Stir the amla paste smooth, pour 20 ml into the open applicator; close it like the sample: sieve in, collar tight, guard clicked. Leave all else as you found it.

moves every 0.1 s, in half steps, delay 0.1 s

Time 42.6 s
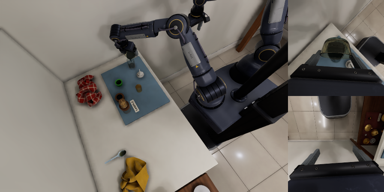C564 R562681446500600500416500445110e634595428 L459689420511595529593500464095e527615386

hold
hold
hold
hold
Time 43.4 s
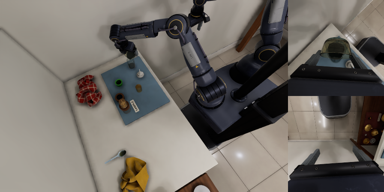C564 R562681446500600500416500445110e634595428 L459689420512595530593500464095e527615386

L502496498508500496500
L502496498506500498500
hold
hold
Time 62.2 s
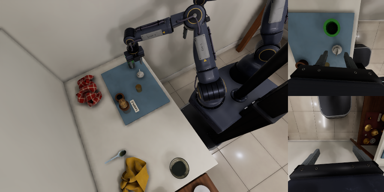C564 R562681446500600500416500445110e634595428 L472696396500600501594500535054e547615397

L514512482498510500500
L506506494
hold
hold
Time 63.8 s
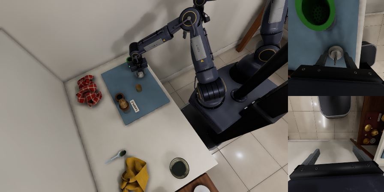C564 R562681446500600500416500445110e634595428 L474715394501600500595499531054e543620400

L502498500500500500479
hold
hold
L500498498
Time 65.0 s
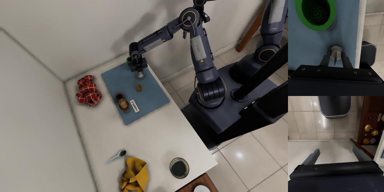C564 R562681446500600500416500445110e634595428 L474715394501600500595499531037e543620400

L500488500e504502504
L498478504e506500502
L492458512e508492496
L486436518e506486492
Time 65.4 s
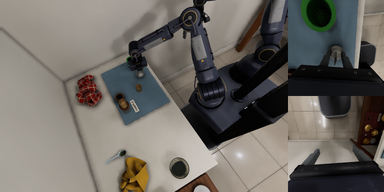C564 R562681446500600500416500445110e634595428 L473712395501600500595499531037e544620400

L476414530e502484490
L471408540e492490490
L461422551e478504492
L455444557e462520499
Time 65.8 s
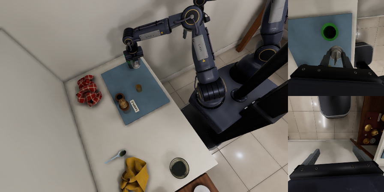C564 R562681446500600500416500445110e634595428 L466693404501600500595499531037e542618397

L455474557
L463500549
L477512532
L488512516502500502500
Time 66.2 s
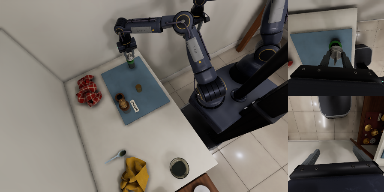C564 R562681446500600500416500445110e634595428 L458691414501600500595499531037e534624398

hold
hold
hold
hold
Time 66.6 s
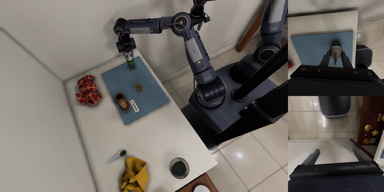C564 R562681446500600500416500445110e634595428 L458692415500600500595500531037e534624398

hold
L502502498
L502508498
L502514500
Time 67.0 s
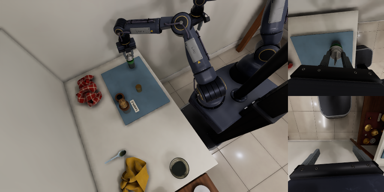C564 R562681446500600500416500445110e634595428 L458693414500600500595500531037e534624398

L502518500
L502516498
L502510498
hold
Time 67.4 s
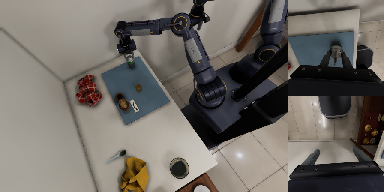C564 R562681446500600500416500445110e634595428 L457696415500600500595500531037e534626399

L504500498500500500513
hold
hold
hold
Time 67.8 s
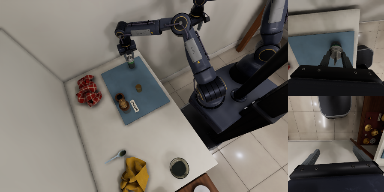C564 R562681446500600500416500445110e634595428 L458697414500600500595500531045e534626399

hold
hold
hold
hold
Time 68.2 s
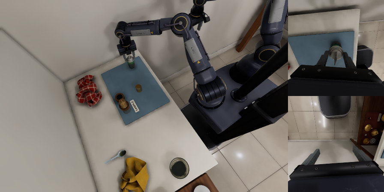C564 R562681446500600500416500445110e634595428 L458697414500600500595500531050e534626399

R490500494500508500460 L500490500
R474502490500520500500 L500480500
R450504485500538500500 L500464498
R430508479500552500500 L502452496
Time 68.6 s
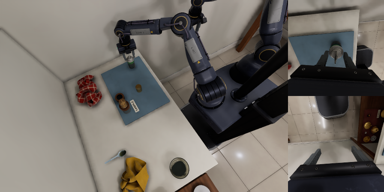C564 R556681444500600500409500458087e628596427 L458693415500600500595500531050e534624398

R414512473500564500500 L500446486500496500500
R402516472500572500500 L494450472500490500526e498488488
R397518470496574500500 L487464450500482500500
R399522470490572502500 L485482432500476500500
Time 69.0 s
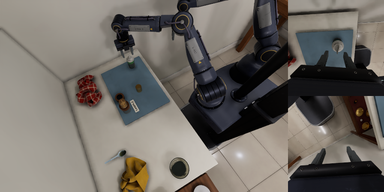C564 R536684438501600498400501507070e609604423 L456683409500600500593500538050e533621395

R407522469480568508500 L481500414500470500500
R409522467470566514500 L476512404498468500500
R414522471462562521500 L476520402498466500500
R416522471458556527500 L476526404500466500500
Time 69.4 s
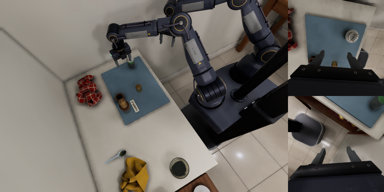C564 R516690431488597481415500552070e597614424 L451685390500600500582500558076e529619391

R416520473459554535500 L478530404500466502500e466514487
R416518475463554541500 L478530406500468502500e464518487
R414520477465552545500 L479534408500468500500
R410522479469550549500 L476538406500468500500
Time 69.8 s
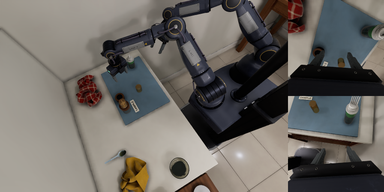C564 R500694427458585467438500578070e597618429 L446692372500600500567500574076e524621388

R406526478471542552500 L479542412498470500500
R406528478473530556500 L483542422498474500500
R410528479475518556500 L487540438500478500500
R420524481479510552500 L491532454500484502500
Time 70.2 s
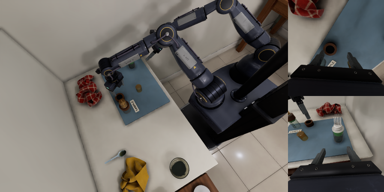C564 R477701420421550466461501592070e594638443 L441702353501600500548499587076e512626382

R442514489485506540500 L496520472500490502500
R464506497490504528500 L500512486
R484498498496500516500
R498498500 L502500498
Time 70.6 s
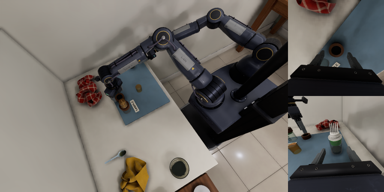C564 R467704419411530465463501593070e593661450 L440706349500600500544500590076e510628381

hold
L502498500
hold
hold
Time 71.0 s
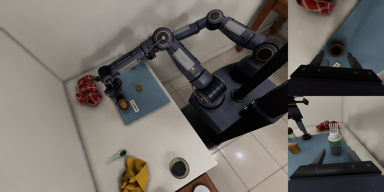C564 R467704419411530464463500593070e593662450 L440706349500600500545500590076e510628381

R504496498
R506494498
L504496502
hold
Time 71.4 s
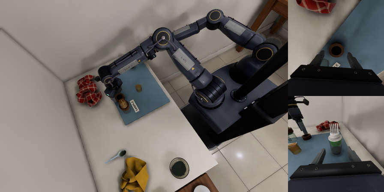C564 R468703419411530465463500593070e593661450 L440706349500600500545500589076e510628381

L502498500
hold
L502504500
L504514500
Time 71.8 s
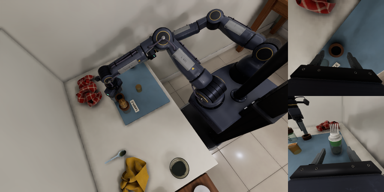C564 R468703419411530464463500593070e594661450 L440706350500600500545500589076e510628381

L504530500e492522510
L504542500
L504540502
L504526502
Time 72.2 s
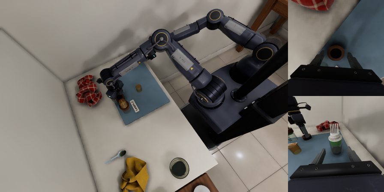C564 R468704419411530464463500593070e594661450 L441714350500600500545500590076e508632382

L504514500
L502504498
hold
L502496500498500500474
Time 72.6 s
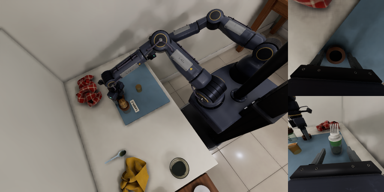C564 R468704419411530464463500593070e594661450 L441716350500600500545500589076e508633383

hold
L502498500500500500500
hold
hold
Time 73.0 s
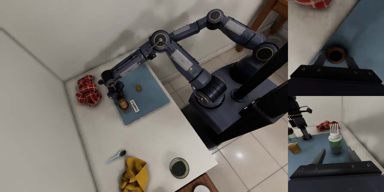C564 R468703419411530464463500593070e594661450 L441716350500600500545500590059e508633383

hold
hold
hold
R500500498 L504490502
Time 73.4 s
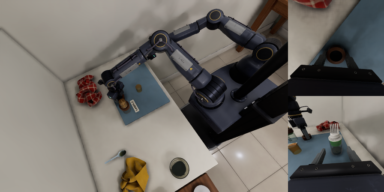C564 R468703419411530464463500593070e594661450 L441716350500600500545500590059e508633383

R498500498 L504480508500502500500
R496502496 L508464522500508500500
R492504496 L513452540500514500500
R488506494500502502500 L519442562500520500500
